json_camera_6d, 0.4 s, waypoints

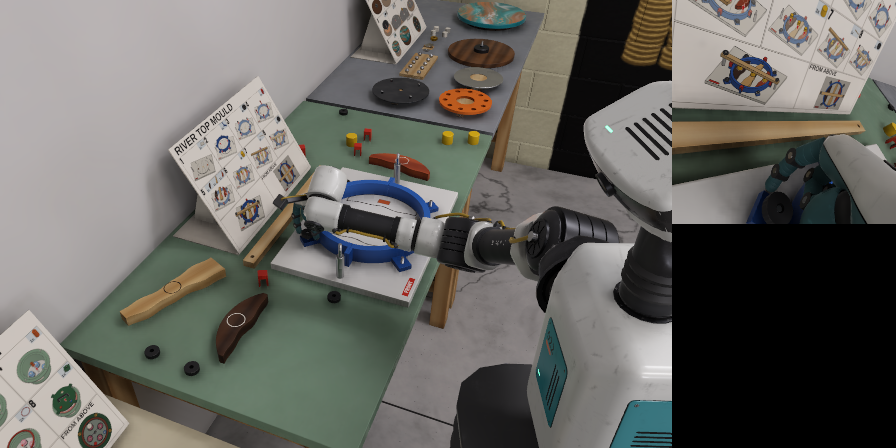R -68 19 1471, 1 79 61, -38 -56 73, 12, tips 0 28 124, 30 65 126, 6 45 69, -10 41 62, -22 40 56. Base. Camera 970, -1 -79 -61
{"arm": {"position": [-0.068, 0.019, 1.471], "rotation": [-0.925, 0.242, -0.294, -0.380, -0.562, 0.735], "gripper": 0.012, "thumb": [0.000, 0.028, 0.124], "index": [0.030, 0.065, 0.126], "middle": [0.006, 0.045, 0.069], "ring": [-0.010, 0.041, 0.062], "little": [-0.022, 0.040, 0.056]}, "base": [0.000, 0.000, 0.000]}

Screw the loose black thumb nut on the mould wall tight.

{"arm": {"position": [-0.068, 0.019, 1.471], "rotation": [-0.925, 0.242, -0.293, -0.380, -0.562, 0.735], "gripper": 0.000, "thumb": [0.011, 0.042, 0.124], "index": [0.026, 0.049, 0.123], "middle": [0.006, 0.045, 0.068], "ring": [-0.010, 0.041, 0.061], "little": [-0.021, 0.040, 0.056]}, "base": [0.000, 0.000, 0.000]}
